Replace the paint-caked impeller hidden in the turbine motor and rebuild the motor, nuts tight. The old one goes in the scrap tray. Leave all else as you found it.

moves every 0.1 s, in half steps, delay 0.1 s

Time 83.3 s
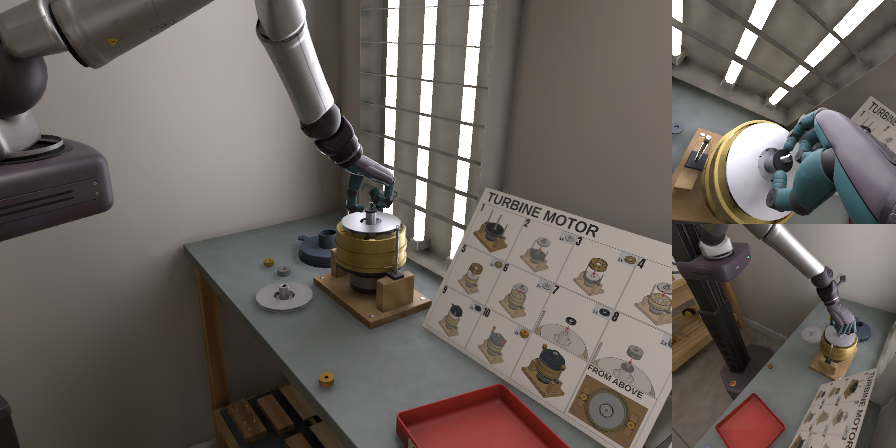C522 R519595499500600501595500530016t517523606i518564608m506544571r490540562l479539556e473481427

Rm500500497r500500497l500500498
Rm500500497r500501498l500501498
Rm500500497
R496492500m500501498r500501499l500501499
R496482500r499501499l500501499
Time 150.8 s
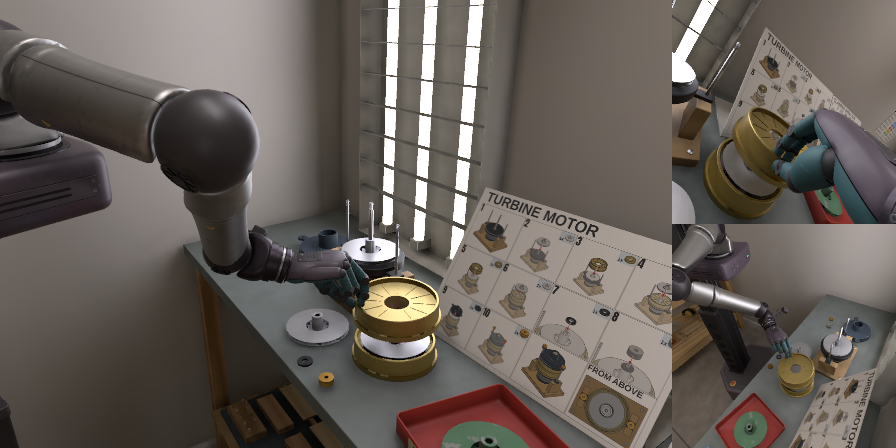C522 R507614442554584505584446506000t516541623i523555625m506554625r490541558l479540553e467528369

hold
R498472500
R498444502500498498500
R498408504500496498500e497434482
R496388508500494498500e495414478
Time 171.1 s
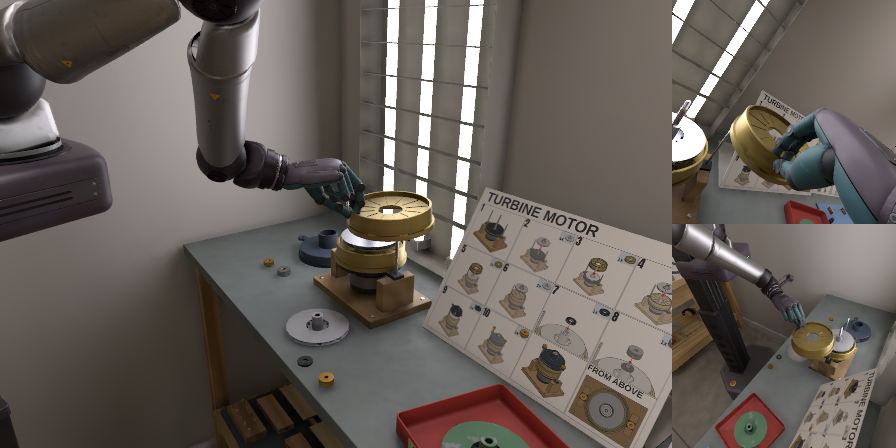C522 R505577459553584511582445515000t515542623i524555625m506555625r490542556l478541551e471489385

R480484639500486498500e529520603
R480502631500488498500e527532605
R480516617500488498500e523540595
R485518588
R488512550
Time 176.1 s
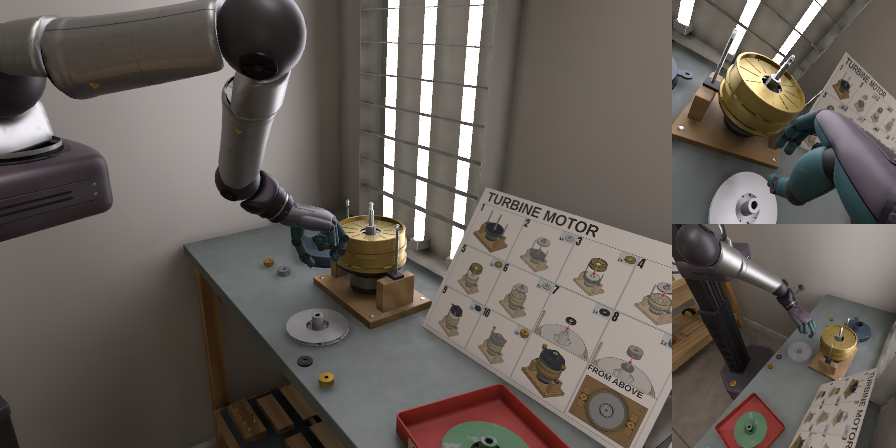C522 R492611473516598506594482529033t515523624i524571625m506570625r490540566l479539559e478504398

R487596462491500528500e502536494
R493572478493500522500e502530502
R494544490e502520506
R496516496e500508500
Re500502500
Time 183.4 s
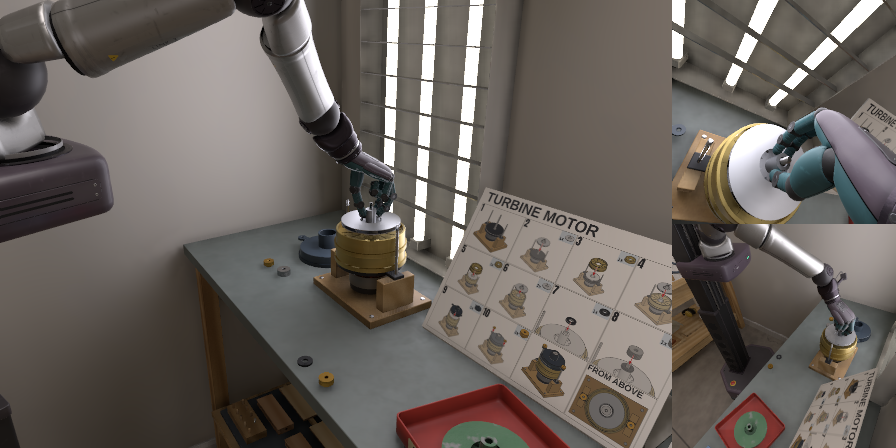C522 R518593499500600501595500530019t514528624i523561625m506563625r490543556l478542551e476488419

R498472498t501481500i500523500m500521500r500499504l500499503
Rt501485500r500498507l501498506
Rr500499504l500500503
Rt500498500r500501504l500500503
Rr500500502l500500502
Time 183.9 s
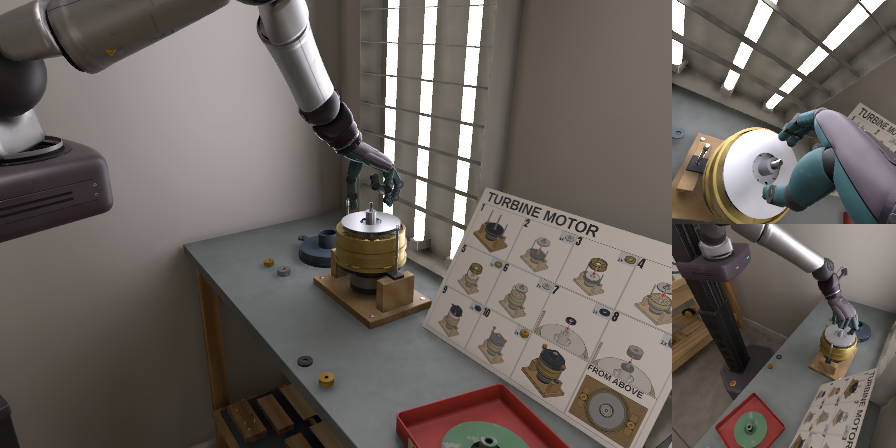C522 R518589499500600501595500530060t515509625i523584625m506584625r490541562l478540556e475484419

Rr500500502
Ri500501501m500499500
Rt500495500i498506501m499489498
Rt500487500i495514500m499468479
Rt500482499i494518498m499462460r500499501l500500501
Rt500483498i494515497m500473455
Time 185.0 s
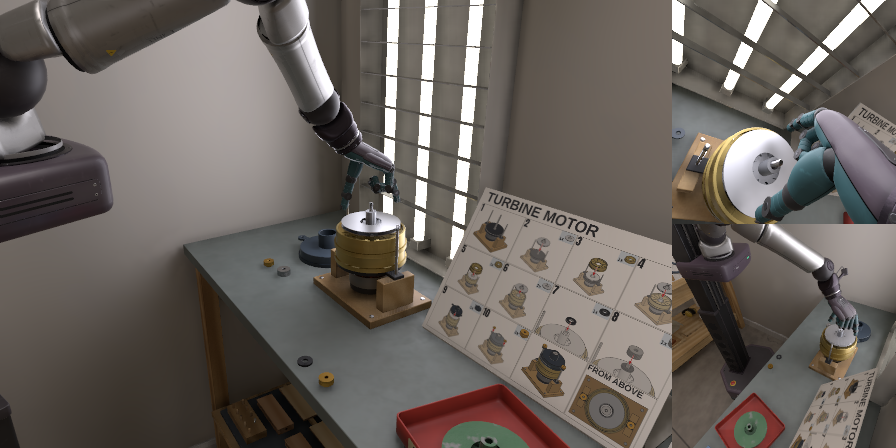C522 R518589499500600501595500530072t515488623i516606623m506544576r490541566l479539560e475484419

R494478492500502500500t500512501i499487502m500500499
R487462480t500517500i499481497
R473466453500504500500t500516498i500483496e487462462
R460488429500504500500t500512492i501486485e488468450
R449522406500506500500t501512484i501489486e492482442
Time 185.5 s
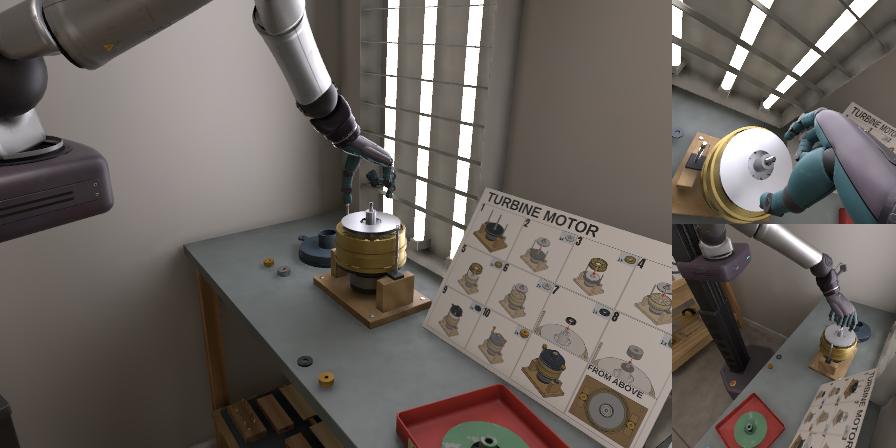C522 R517584497500600501596500529048t515503623i515587622m506544574r490540566l479539560e473480416

R443546398500506500500t501510486i501491489e498502440
R441564396500508500500i500497496e504520438
R443574400500508500500t500504496i500498499e510536438
R443580402500508500500t499499501e512550438
R445584404500508500500t500505499i501493498m500500499r500500499l500500499e512558438
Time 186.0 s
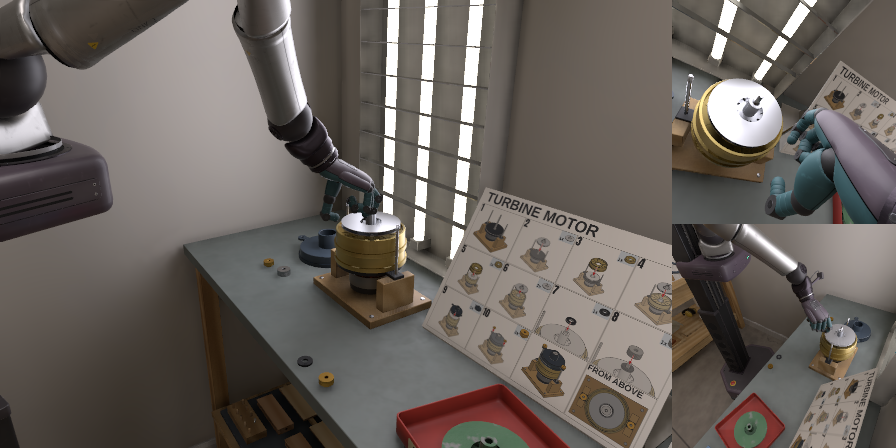C522 R506593476500600501597500524028t516516607i516576608m506544574r490540566l479539560e473480403

R445586406t500502499i500499500m499500500r499500500e510568436
R447590408500506500500i500501500m499500500e508576436
R447592410500508500500m500500501e504584432
R449594410500508500500e500588436
R451596412500508500500m501500500e494592436
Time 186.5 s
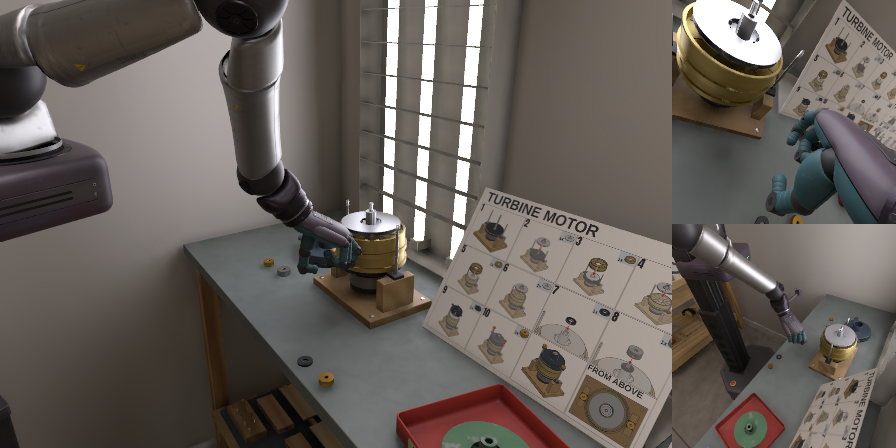C522 R495612457500600501598500519025t516519606i516574607m506544574r490540566l479539559e475495389

R451596416500506500500r501500500e490590440
R458594429500506500500e488590450
R466582445500506500500
R477556465l500500501
hold
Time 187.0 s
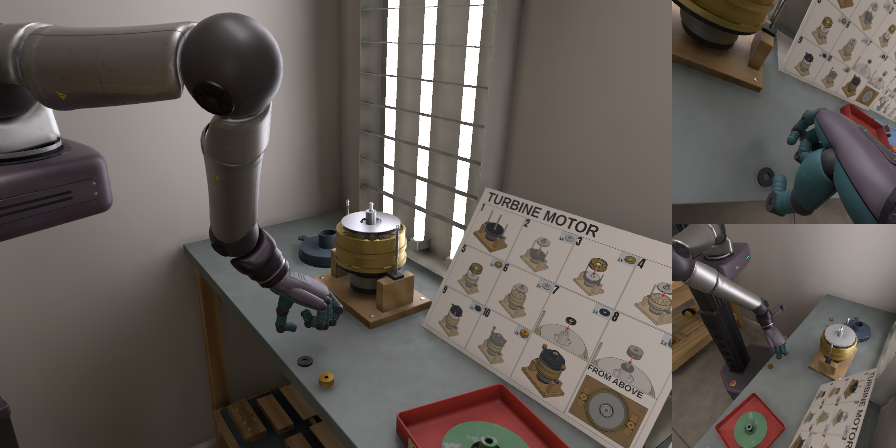C522 R486632441500600501599500514025t516519606i516575607m507544574r490540566l479539559e473513378

hold
hold
R498500500
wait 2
R500514500
R500530500
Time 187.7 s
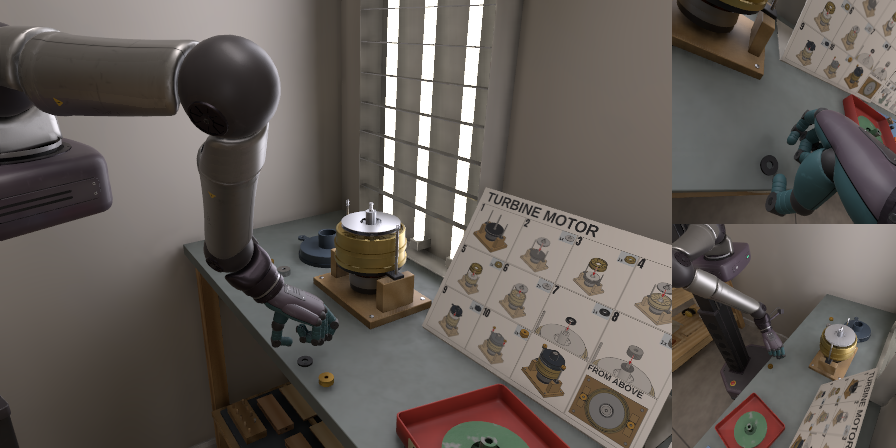C522 R485635439500600501599500513025t516519606i516575607m507544574r491540566l479539560e473516377

R500540498
R498540498e498538502
R498534500e498534502
R498528500e498528502
R498518500e498518498
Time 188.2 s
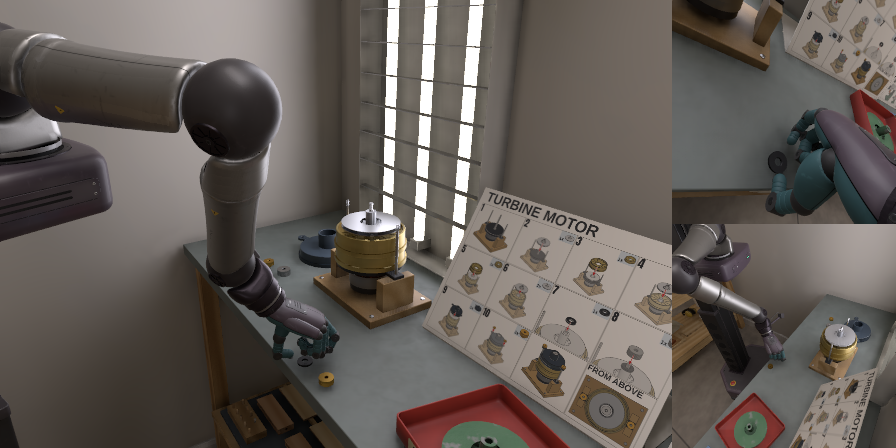C522 R485642438500600501599500513025t516519606i516575607m507544574r491540566l479539560e473523377

hold
R498502500
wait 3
R498500500
hold
hold
R498500500
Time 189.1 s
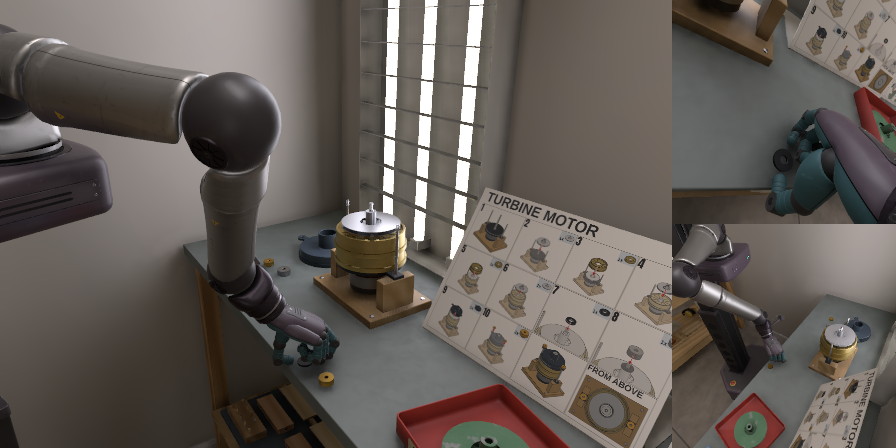C522 R485645438500600501599500513025t516519606i516575607m507544574r491540566l479539560e472525377

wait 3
Rt501504500i501495500
hold
hold
Rt500502500i500495500
hold
Rt499496500i500496500
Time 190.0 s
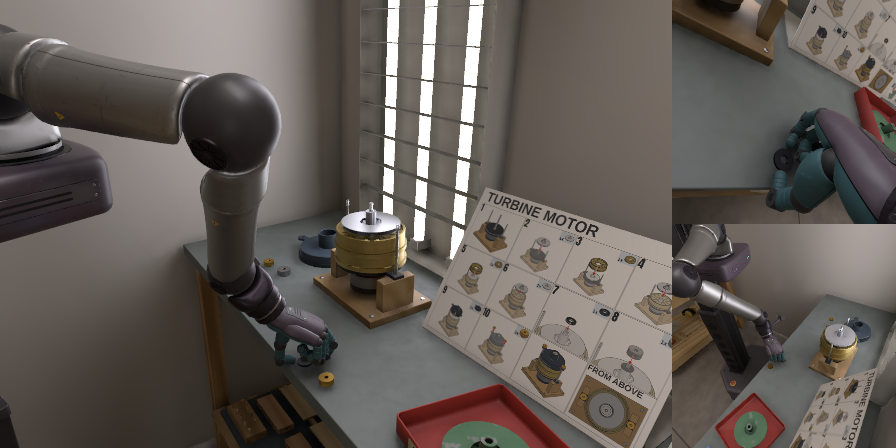C522 R485645438500600501599500513019t517523606i517570607m507544574r491540566l479539560e472525377

Ri501496500
Ri501496500
Ri500496500
Ri500496500
Ri500496500
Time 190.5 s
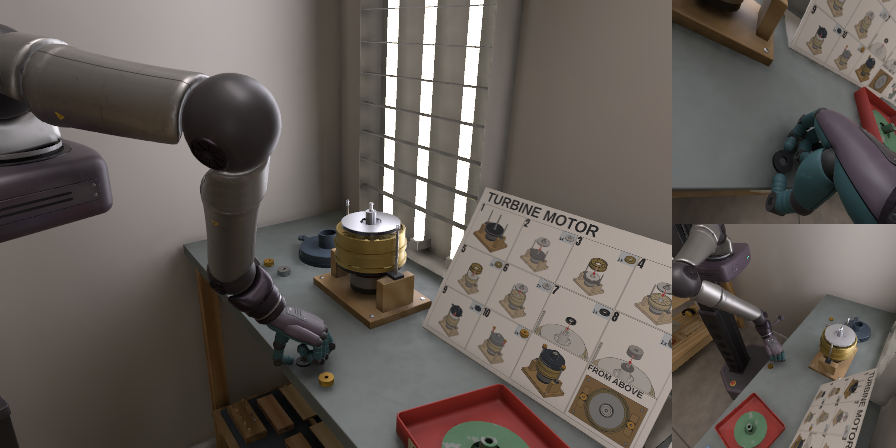C522 R485645438500600501599500513019t516519606i518563607m507544574r491540566l479539560e472525377

Ri500495500
Ri500495500
Ri500495500
R498500500i500500501
Rt500503500i500499499m500500499r500500499l500500499
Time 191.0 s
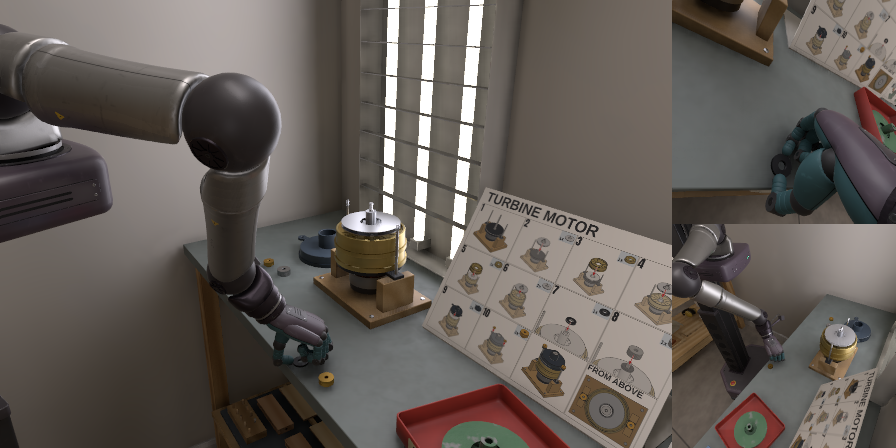C522 R485645438500600501599500513017t516519606i518558608m507544574r491540566l479539560e472525377

Rt501504500i501498498m500500497r500500497l501500497
Ri501497498
Ri501495498m500500497r500500497
Rt500502499m500500497r499500497l501500497
Rm500500497
Rm500500497r500500497
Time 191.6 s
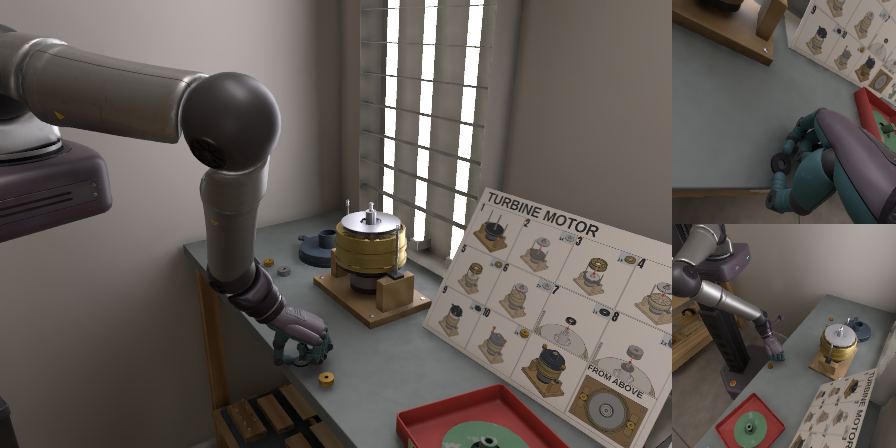C522 R485645438500600501599500513015t517521607i519559608m507544570r490540562l479539557e472525377

Rm500500497r500501497l500501498
hold
Rm500500497
Rm500501498r500501499l500501499
R498498500
R498488500
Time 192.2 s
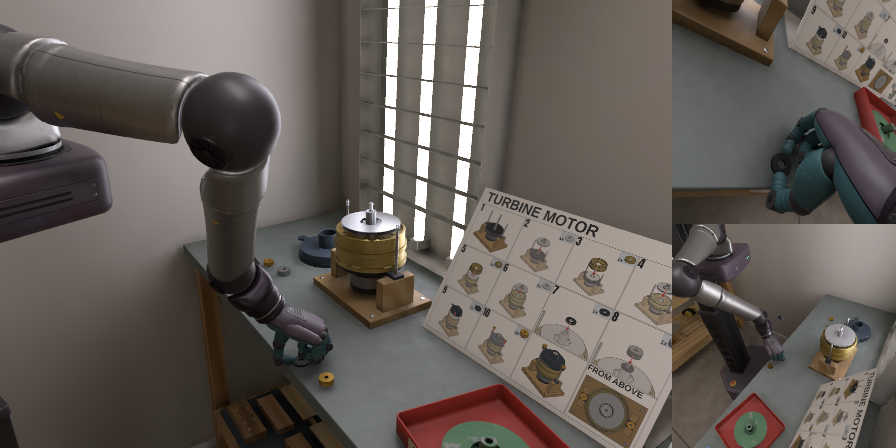C522 R485645438500600501599500513015t517521607i518559608m507544565r490541558l479540553e472525377

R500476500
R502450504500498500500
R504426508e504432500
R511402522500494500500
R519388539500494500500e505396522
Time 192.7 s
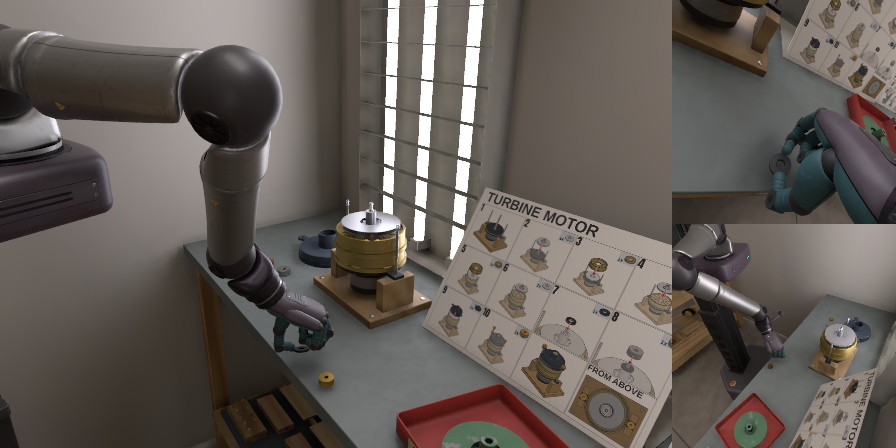C522 R486636439500600501599500514016t517521607i518559609m507545565r490542558l479541553e473519377

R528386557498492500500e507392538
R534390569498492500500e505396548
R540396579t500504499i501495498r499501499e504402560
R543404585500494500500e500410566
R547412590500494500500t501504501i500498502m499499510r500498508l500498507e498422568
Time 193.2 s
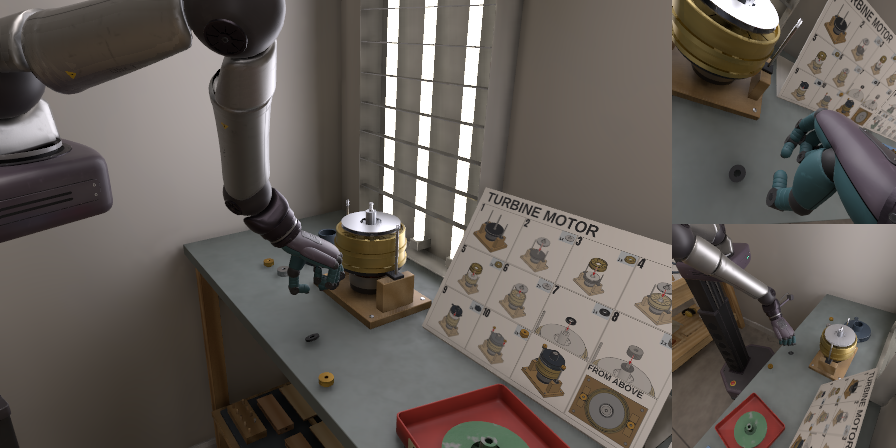C522 R492614452500600500598500519010t517524606i519553606m507545565r490542558l479541553e474497385

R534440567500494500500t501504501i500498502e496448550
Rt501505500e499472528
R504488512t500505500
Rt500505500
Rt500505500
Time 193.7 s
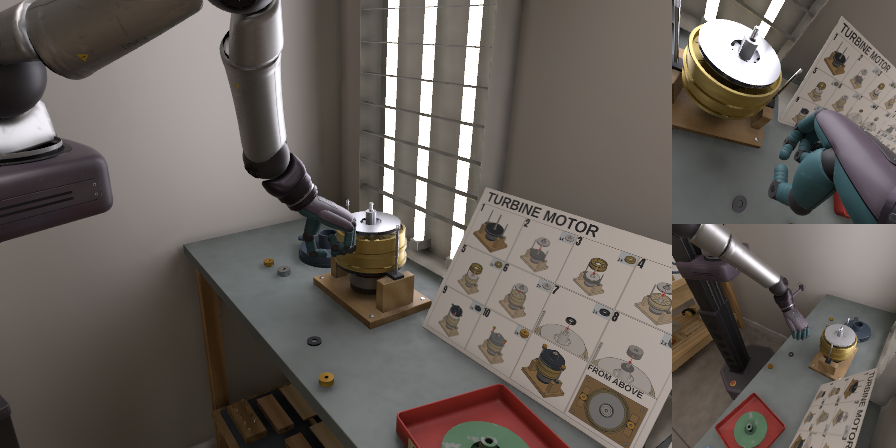C522 R498604462500600500598500522002t518530606i520551608m506543574r490540566l478539560e474487394

Ri499504500
R494502496t499490500i497519500
R486506490t499485501i497523500
R477536481
R471572475500498500500t499493500i499509499e516568485
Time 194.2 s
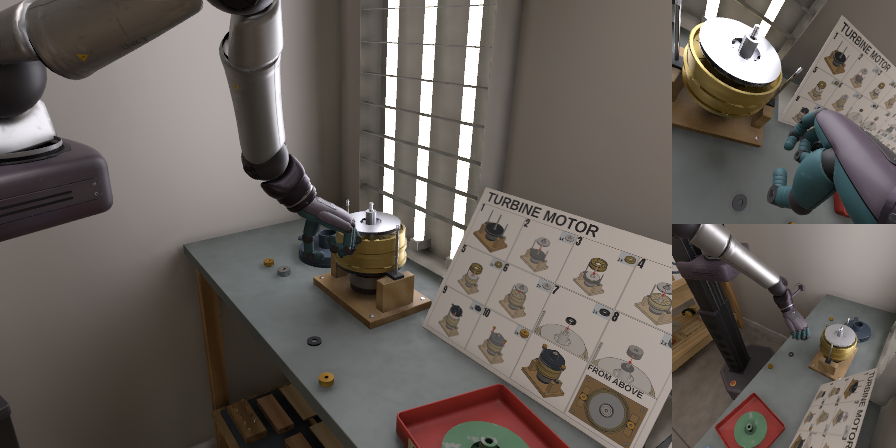C522 R497605462500600500598500522019t517523607i517570608m506544575r490540566l478539560e474487394

R467608471t499497499e521606481
R465626469e519622481
R467624473e512624490
R471612477e508608494
R478580485498498500500e502578498
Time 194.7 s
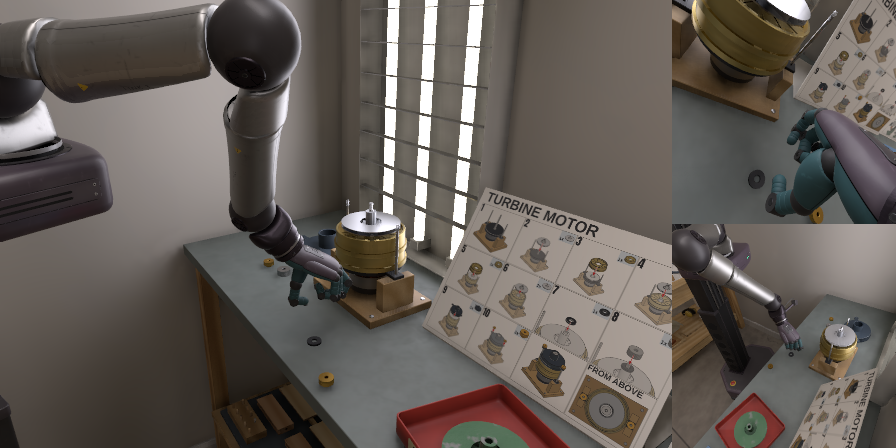C522 R491627456500600500597500523026t516519606i516575607m506544575r490540566l478539560e477506391

R486546490e500542496
Re500516500
R496502498500500498500
hold
hold
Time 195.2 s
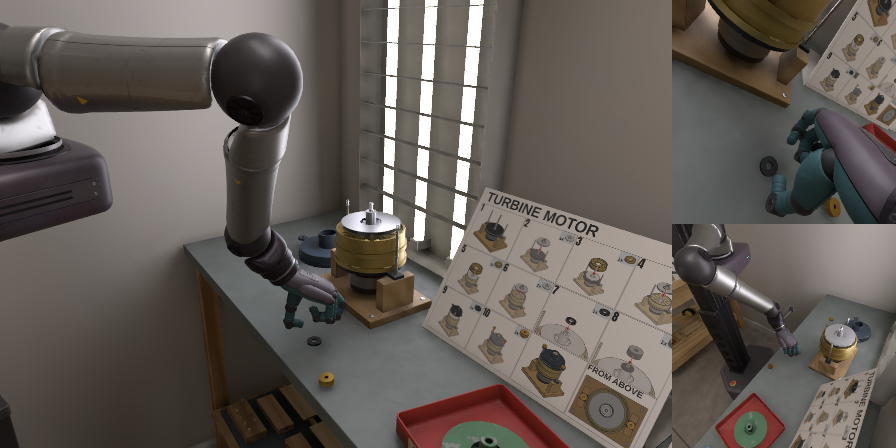C522 R489636454500600499597500524026t516518606i516575607m506544575r490540566l478539560e477516391

hold
R498522498
R496544498
R496554498
R498546500
R498530498
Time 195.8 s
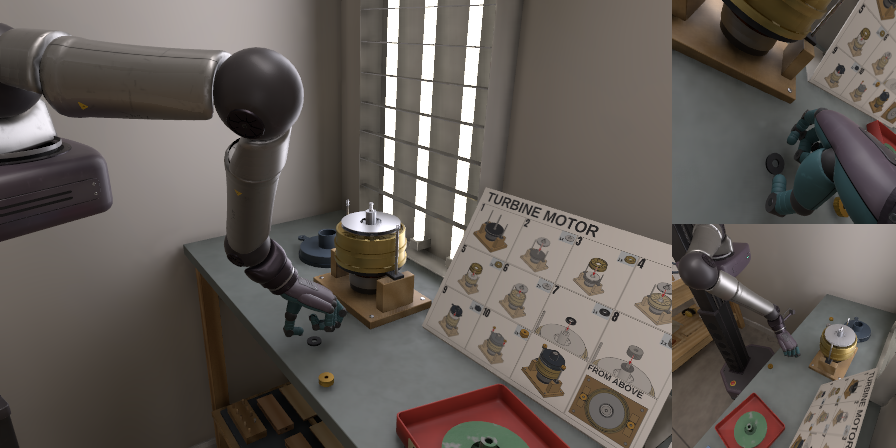C522 R489641454500600499597500523026t516518606i516575607m506544575r490540566l478539560e478521392

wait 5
R498500500
hold
hold
hold
hold
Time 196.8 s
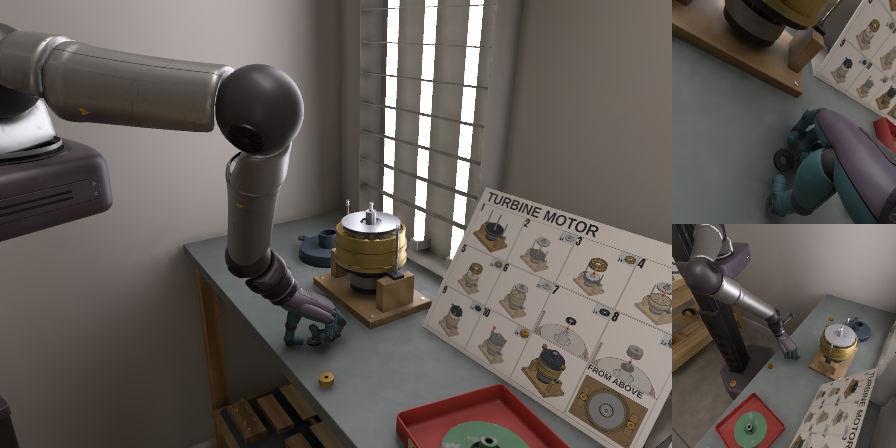C522 R489645454500600500597500523026t516518606i516575608m506544575r490540566l478539560e477524392

hold
Ri500500501
hold
hold
Rt501505500i501495500
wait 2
Ri500495500
Ri500495500
Rt499496500
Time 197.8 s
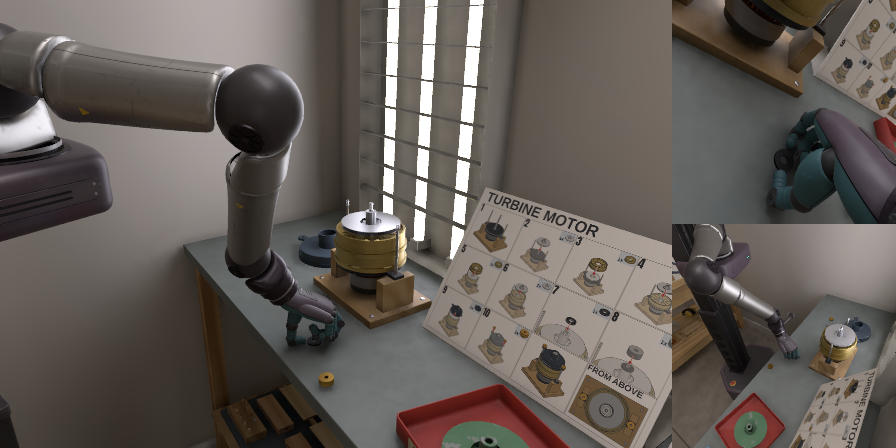C522 R489645454500600499597500523018t517523606i517570607m506544575r490540566l478539560e477524392

Ri500495500
Ri500495500
Rt500498500
Ri500495500
Ri500495500
